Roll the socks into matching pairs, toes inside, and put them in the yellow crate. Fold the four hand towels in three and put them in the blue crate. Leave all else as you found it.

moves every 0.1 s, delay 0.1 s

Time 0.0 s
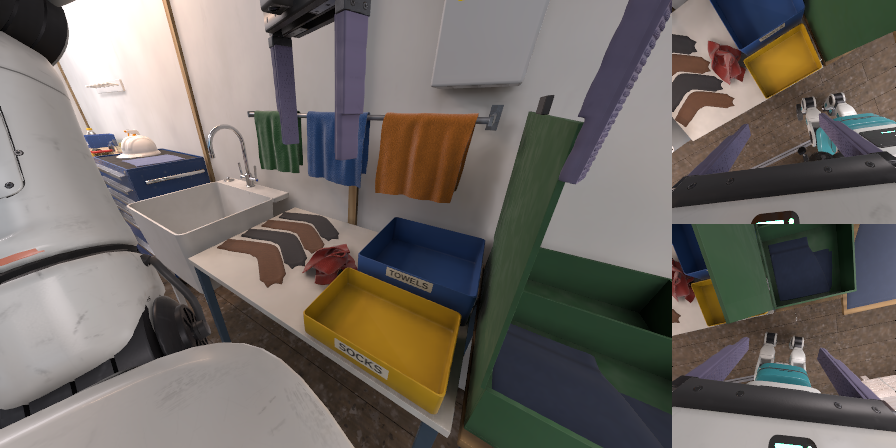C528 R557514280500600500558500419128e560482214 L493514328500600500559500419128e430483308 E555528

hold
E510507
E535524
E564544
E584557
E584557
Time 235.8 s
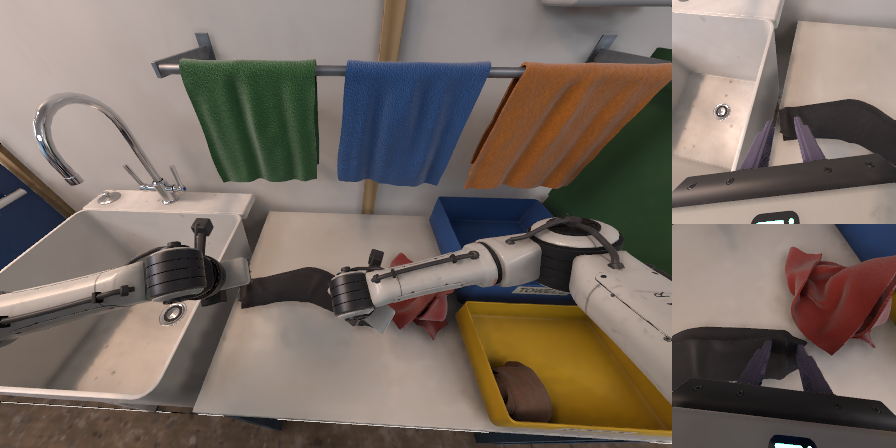C545 R522644316522591535579504439046e579563298 L439625322486587547596500529038e379565263 E500545

hold
hold
R500502500500500501497
R499502500500500501508
R498501501
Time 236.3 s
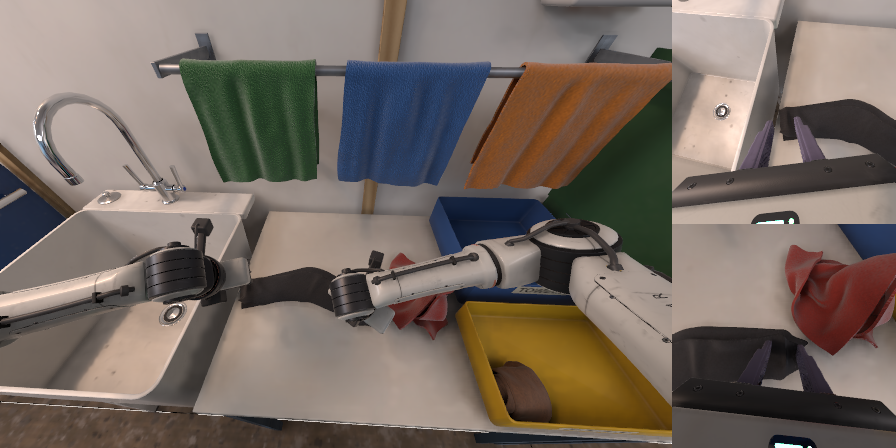C545 R521645316522591535579504439046e579563298 L439625322486587547596500529038e379565263 E500545

hold
R498502501
R499501501500500500497
R499501501
R498501502
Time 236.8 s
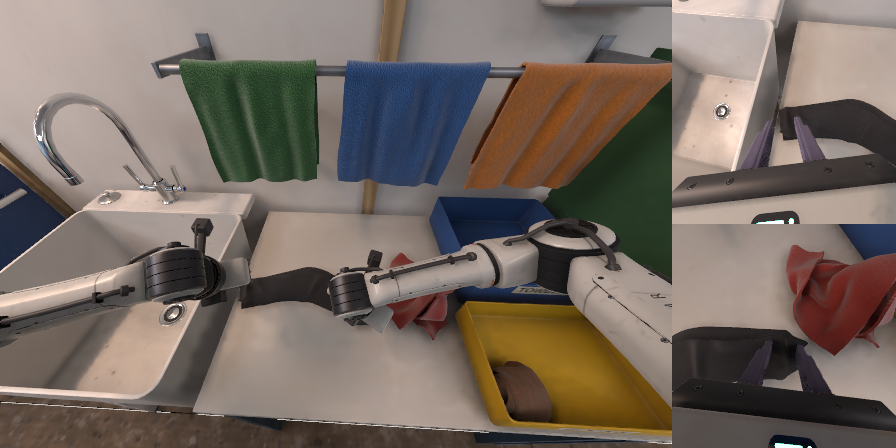C545 R521644316522591535579504439044e578563298 L439625322486587547596500529038e379565263 E500545

hold
R498501501500500500497
R498501501
R498501501500500500497
hold
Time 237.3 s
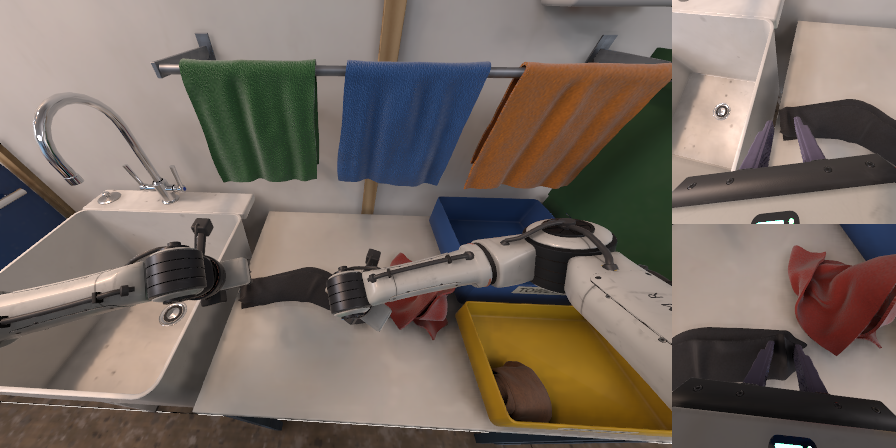C545 R520644317522591535579504439034e578563298 L439625322486587547596500529038e379565263 E500545

R498501501500500500497
hold
R498501501499500500497
hold
R499501501500500500497
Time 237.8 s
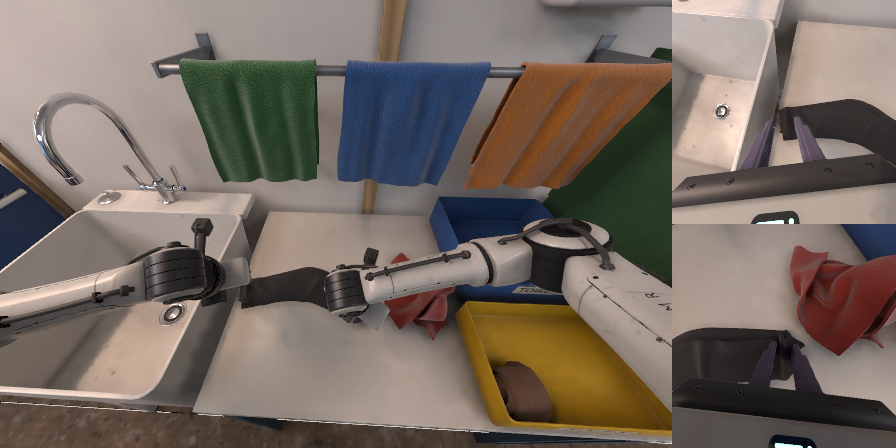C545 R519644318522591534579504439028e577563298 L439625322486587547596500529038e379565263 E500545

R498501501
R498501501500500500497
hold
R499501500500499500497
R498501501
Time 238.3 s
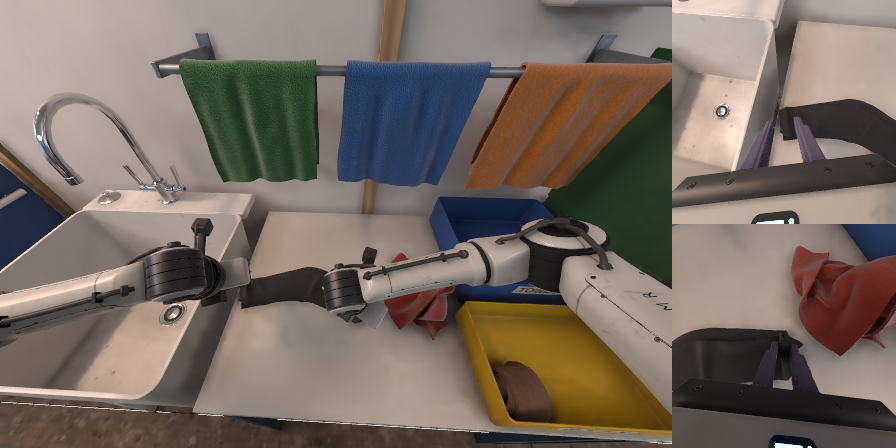C545 R519644318522591535579504439022e576563298 L439625322486587547596500529038e379565263 E500545

R498501501499500500497
hold
R499501501500500500497e500498501
Re500498501
R499501500500500500497
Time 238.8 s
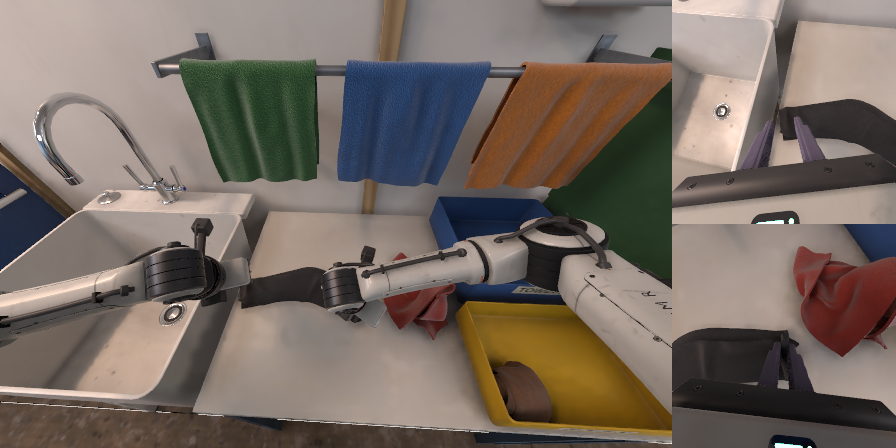C545 R518644319522591535579504439013e576563299 L439625322486587547596500529038e379565263 E500545

hold
R500502500500500500497
hold
hold
hold
R500497500500500502500 L508502509505497494538
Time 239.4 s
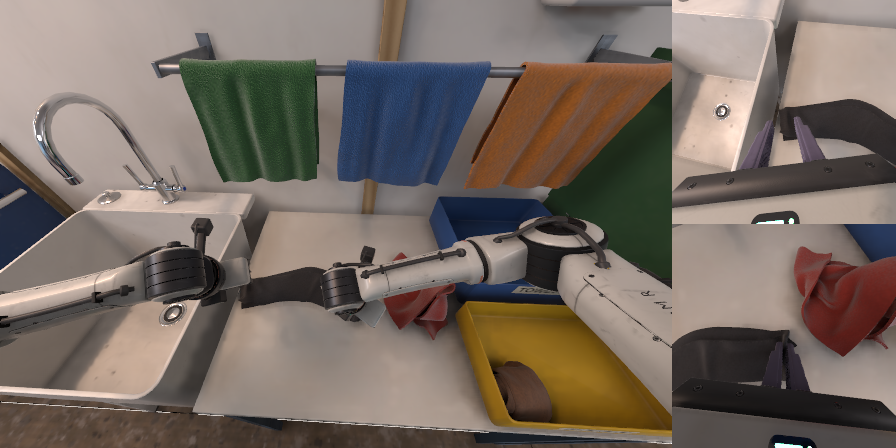C545 R518644319522591535579504439007e575563299 L439625322486587547596500529038e379565263 E500545

R500493500502500503500 L516503517509494488500
R500491501503500503500 L518502519510493486500
R499490502503500503500 L518500519510493486500
R498490502503500503500 L518500517510494486500
R499490501502500503500 L518499516510494485500
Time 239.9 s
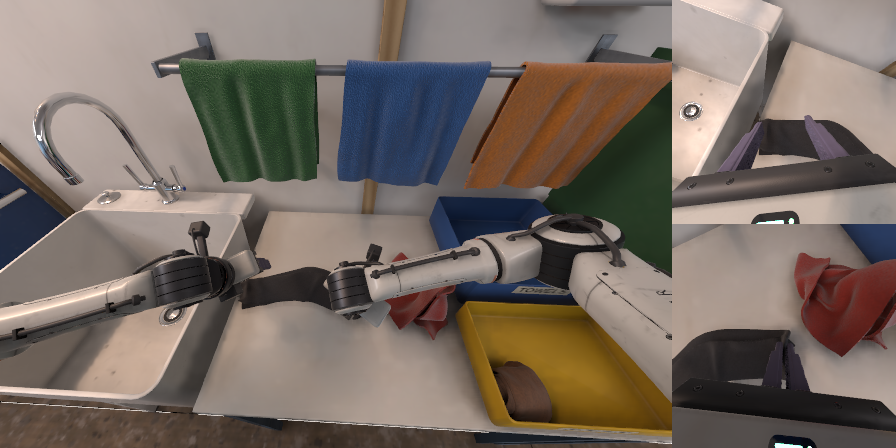C545 R517640319517591539579511439007e579562298 L447625331499580560589474537076e379569261 E500545

R499490501502500504500e507493500 L517498515509494484500
R499490502503500504500 L518497514509495484500
R498490503503500504500 L518497512509495484500
R497490505503499504500 L517496510508495484500e501508493
R497490506503499504500 L517495509507496483500
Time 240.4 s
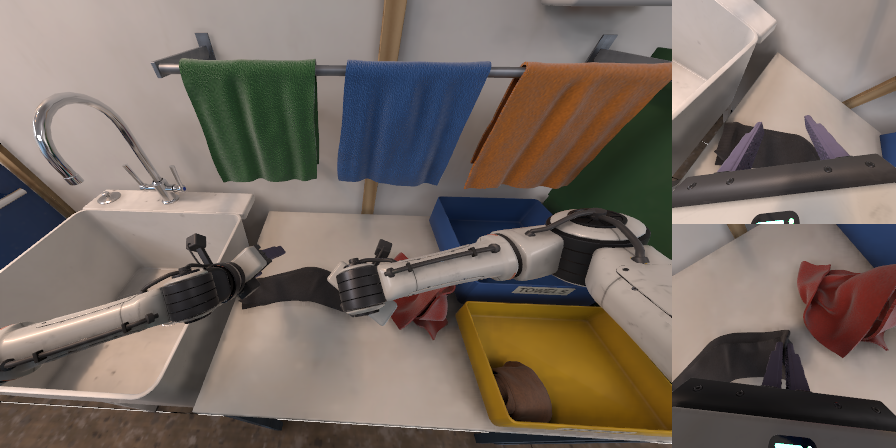C545 R516634320510590543578520440007e583559298 L457624339514567573572442539076e380575257 E500545

R497490506504500504500 L517495507507497483500
R497490506504500505500 L516495505507497483500
R497490505503499505500 L516494504506497482500
R497490506504499504500 L516494502506498482500
R496490506504499504500 L515494500505498482500
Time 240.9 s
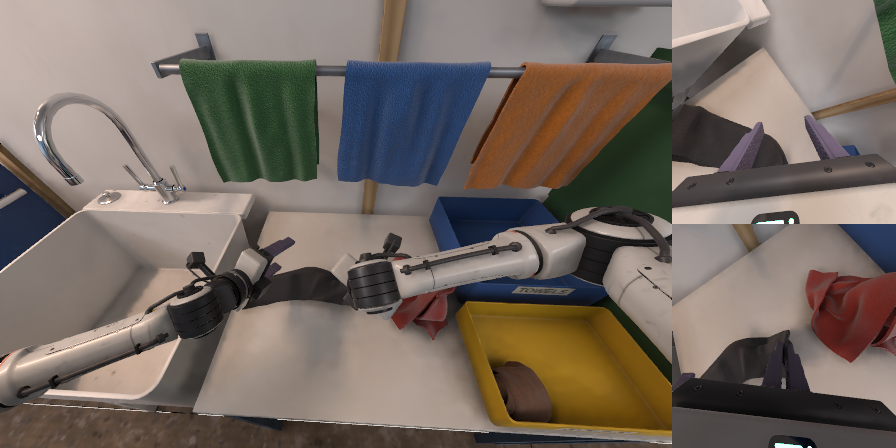C545 R515629323502587549576531443007e587557297 L466621342529550582545418534076e381581251 E500545

R496490505503499505500 L514493498505499482500e503513485
R497490506503500505500e508495498 L514493496505499482500e506517480
R497490506504500505500e507495498 L514493495504500482500e512524471
R497490506504499504500 L514493494504500482500e518529464
R497491505503499504500 L513492492504501482500e523529460
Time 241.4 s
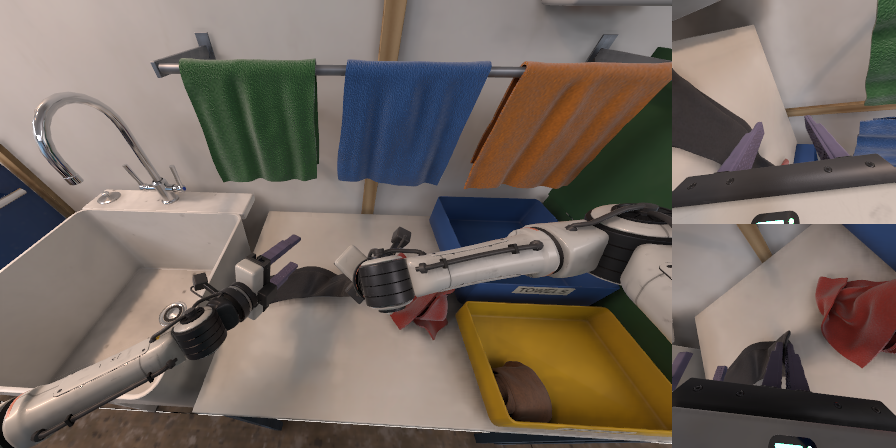C545 R513623327493583555573542446007e591555296 L475617341541530586513405527076e385590240 E500545

R497491505503499505500 L511492490503501481500e527528457
R496491506504499505500 L510493488503502481500e530525457
R495492507503500504500 L510493487503503482500e532521460
R494492506503500503500 L509493486503503482500
R493493506503499503500 L508492486501503480500
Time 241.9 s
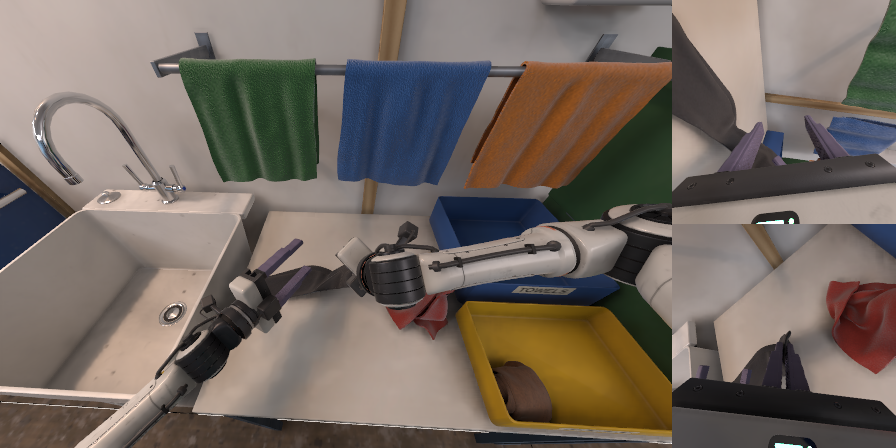C545 R511618330486579560570550450007e594554295 L481613334552508585480405522076e400604218 E500545

R493493506503499504500 L505495492490501472500
R494493507502499504500 L502498498478500463500
R494493506502499504500 L501500500473500459500
R494492506503499504500 L500500500473500458500
R494492506503499504500 L500500500473500458500
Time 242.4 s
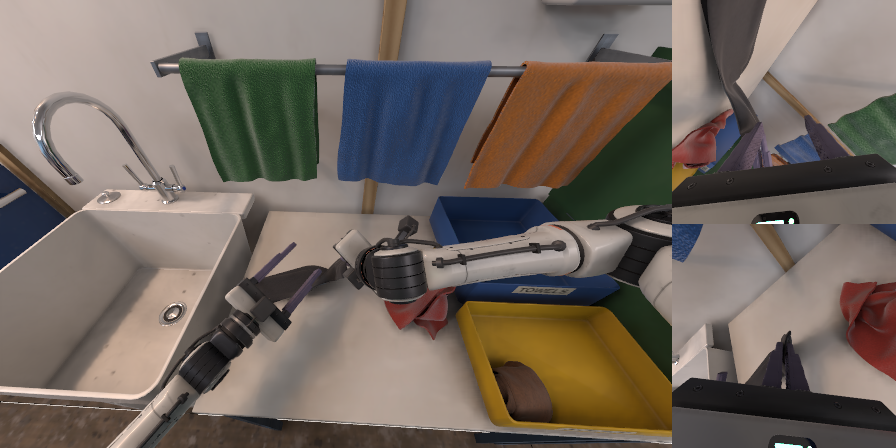C545 R507614333480575563568557453007e595554294 L482611331554500584433439543076e407607211 E500545

R494493506503499504500 L500500500473500459500
R494493507503500504500 L500500500473501459500
R494493506502499503500 L500500500473501459500
R493494506502499503500 L500501500472500459500
R494496506e497497502 L501500500472500459500
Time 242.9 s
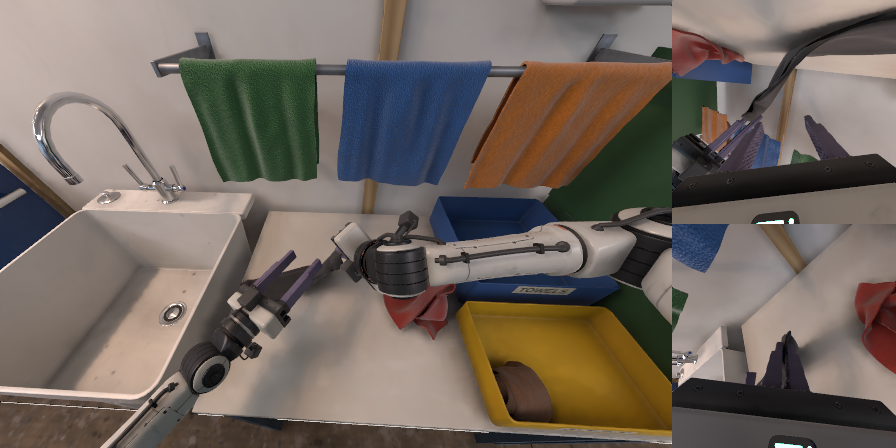C545 R503610337473570566564564458007e596555294 L482611331555500584423540550076e406606211 E500545

R494497505501500502500 L501500500474500460500
R494497505502500502500 L500500500475500461500e504501498
R494497505502500502500 L499501500474500461500
R494497505501499502500 L500499500472500458500
R493497505501499502500 L500500500472500458500
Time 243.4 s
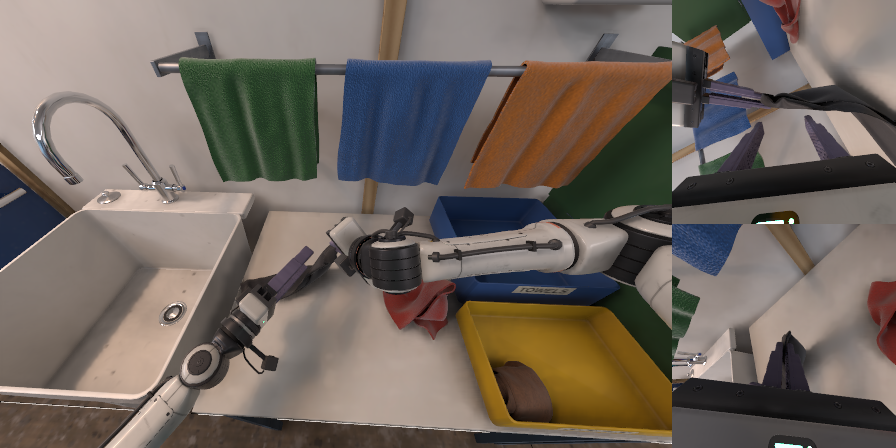C545 R500608339471567568561568459007e594554295 L483611331554500584473595518076e408607210 E500545

R493497505501500502500 L500501500472500458500
R494496505501500502500 L500500500472500458500
R494497505502500502500 L500500500473500460500
R495498504 L500500500482500473500
hold
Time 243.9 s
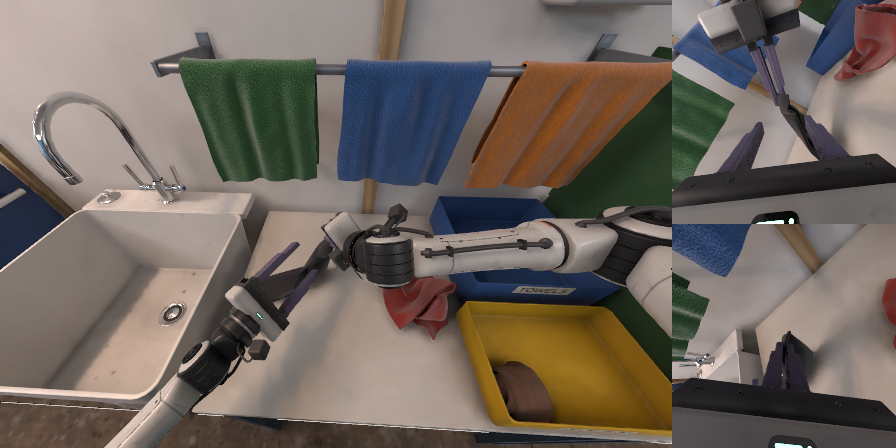C545 R496606342468564570559571461007e593555295 L483611331554500584554576465076e406607211 E500545

hold
L500500500500500500500
hold
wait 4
R497499497
R494498494
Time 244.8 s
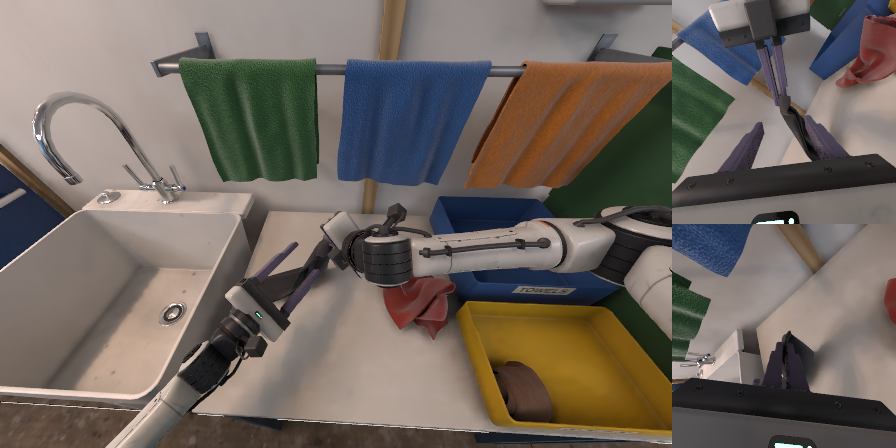C545 R496606343468564570559571462007e592555295 L483611331554500584557573463076e406607211 E500545

R492497493
R492497494e492497504
R493497494
R492497493
R492499491
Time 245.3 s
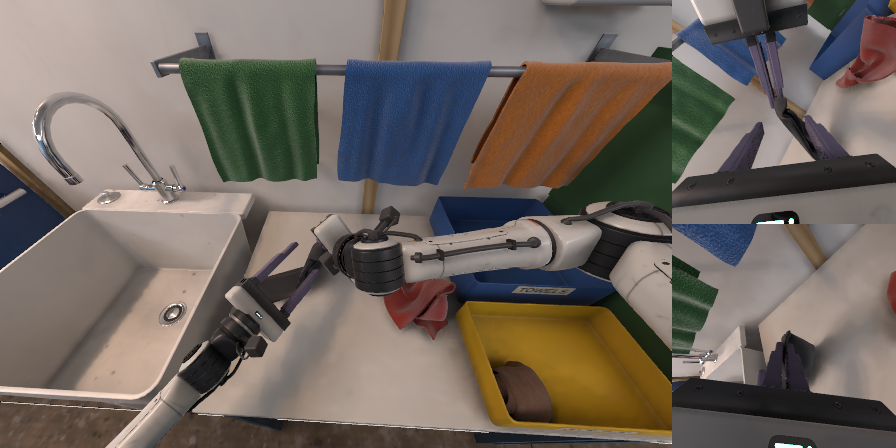C545 R492605339468564570559571462007e588555297 L483611331554500584557573463076e406607211 E500545

R493500490
R493500489
R493500489
R493500489
R493501489
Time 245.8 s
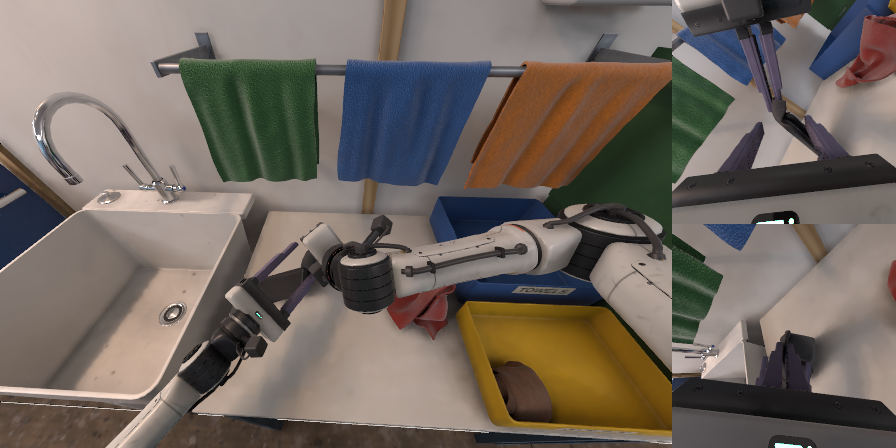C545 R488604333468564570559571462007e584557298 L483611331554500584557573463076e406607211 E500545

R493501489
R493500489
R494500489e492510499
R493500490e492513498
R496500494e495508499
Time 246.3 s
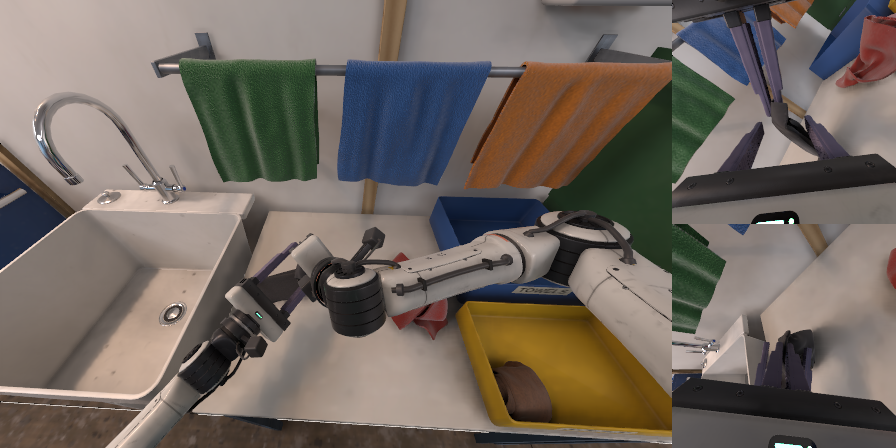C545 R484605327468564570559571462007e579560299 L483611331554500584557573463076e406607211 E500545

hold
hold
L500500500
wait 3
L500500500500500500460
L500500500500500500460
L500500500500500500460
hold
hold
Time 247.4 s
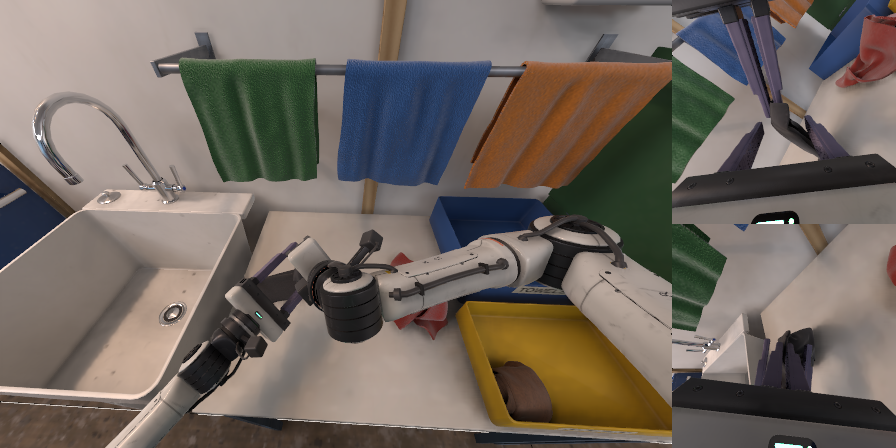C545 R483605326468564570559571462007e578562298 L482611331554500584557573463076e406607211 E500545

L500500500500500500471
hold
hold
hold
hold
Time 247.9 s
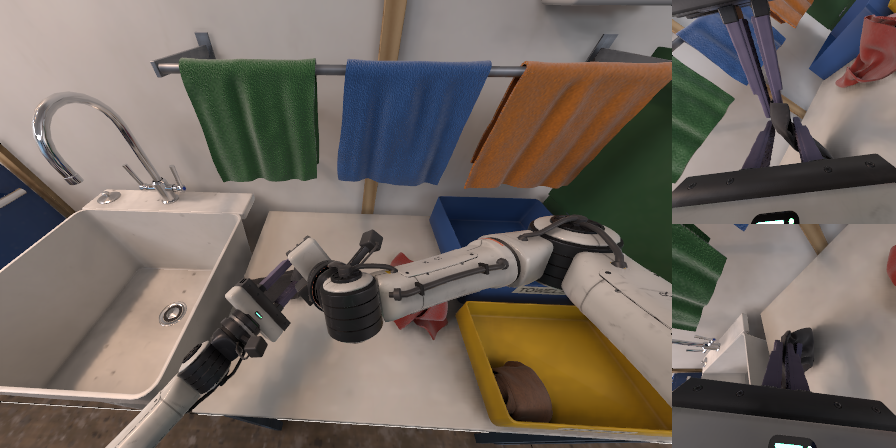C545 R483605326468564570559571462007e578562298 L482611331554500584557573463030e406607211 E500545

hold
hold
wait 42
R500501500500500500497 L500500500500500500497
R500502499 L500500500500500500508
R500502499
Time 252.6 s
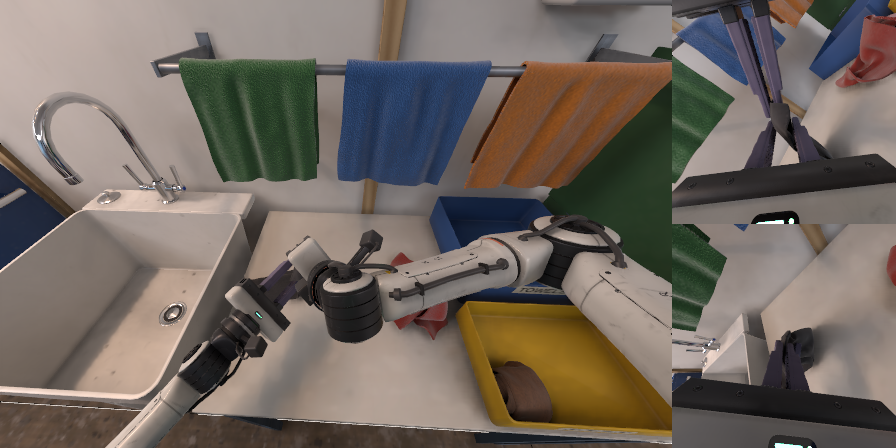C545 R483605326468564570559571462007e578562298 L482611331554500584557573463030e406607211 E500545

R500501499
R501501499
R501502499 L500500500500500500497
hold
R500501500500500500508
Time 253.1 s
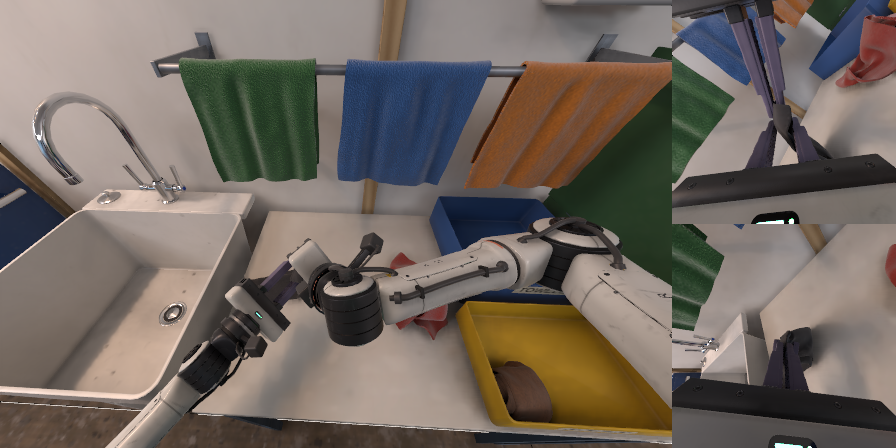C545 R484606325468564570559571462005e578563298 L482611331554500584557573463028e406607211 E500545

L500500500500500500508
hold
L500500500500500500497
hold
hold
hold
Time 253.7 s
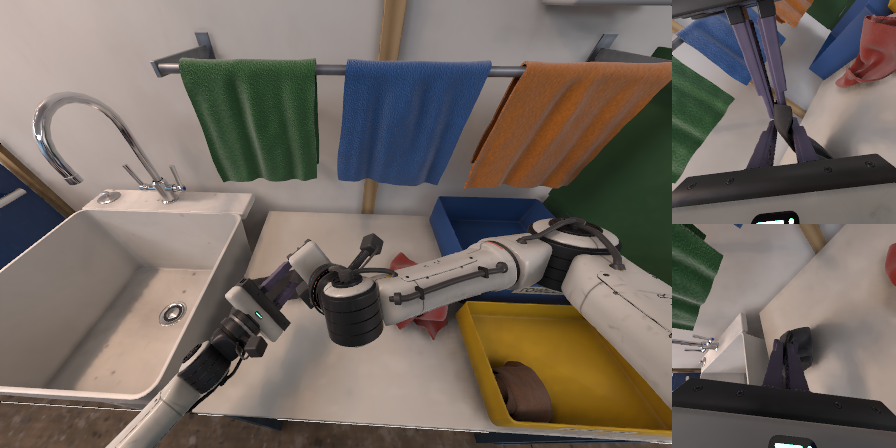C545 R484606325468564570559571461006e578563298 L482611331554500584557573463026e406607211 E500545

L500500500500500500508
L500500500500500500497
hold
hold
hold
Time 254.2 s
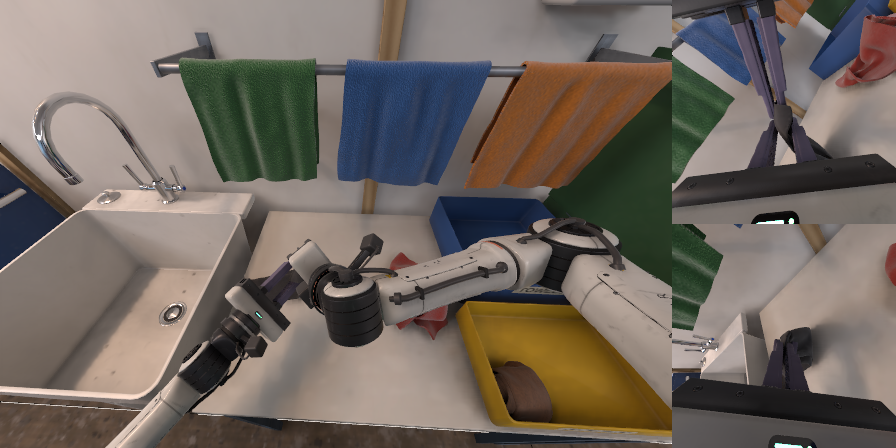C545 R484606325468564570559571461006e578563298 L482611331554500584557573463024e406607211 E500545

hold
L500500500500500500497
hold
L500500500500500500497
hold
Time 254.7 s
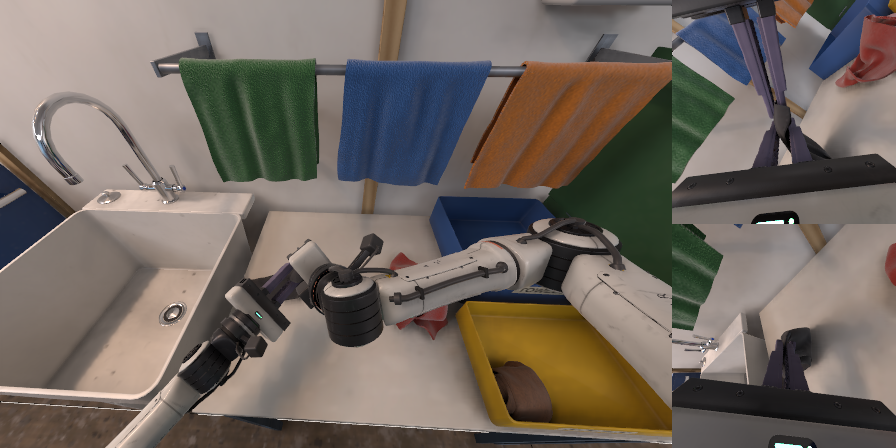C545 R484606325468564570559571461006e578563298 L482611331554500584557573463017e406607211 E500545

R500500500 L500500500500500500497
hold
L500500500500500500497
hold
L501500499
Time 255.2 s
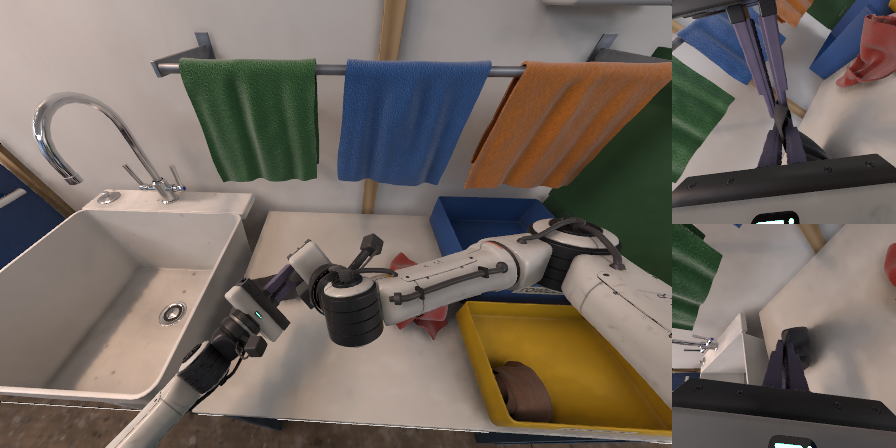C545 R484606325468565569559571461006e578563298 L482611332554500584557573463008e406607211 E500545

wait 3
R500500500500500500524
hold
hold
L500500500
L500500500500500500497
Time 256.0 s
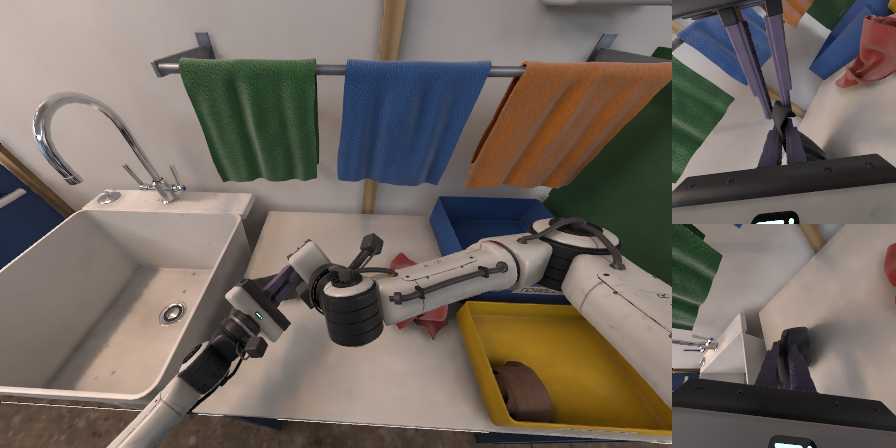C545 R484606325469565569559571461029e578563298 L483611331554500584557573463008e407607211 E500545

R500500500
hold
hold
R503497499
R509492496
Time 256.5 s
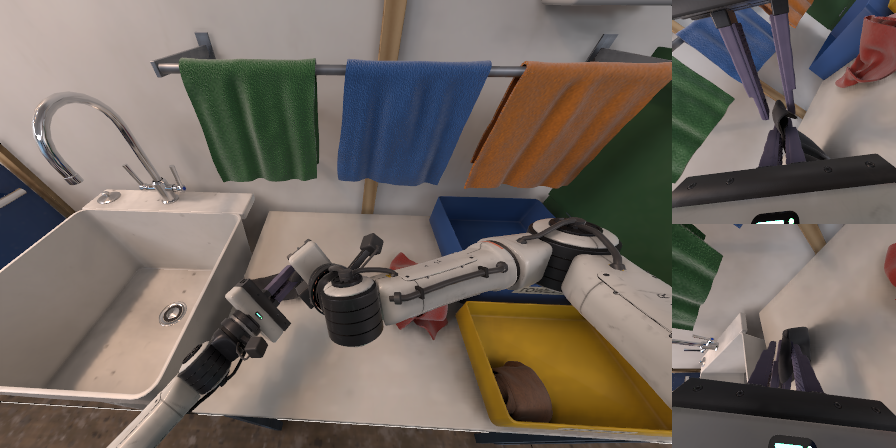C545 R484606325468565569559571461030e578563298 L483611331554500584557573463006e407607211 E500545

R513488494 L500500500500500500508
R514487494
R515489500498498501500e521489496
R519491510494495501500e536482492
R522491515491492501500
